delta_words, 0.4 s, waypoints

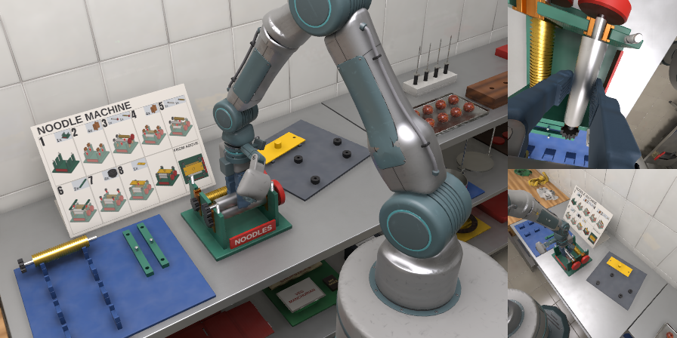R -71 821 1041, 0 100 0, 51 0 -86, 31. Base. Camera 928, -3 57 82, 100 5 0

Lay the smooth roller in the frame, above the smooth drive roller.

R down 1 open 11 B500500500
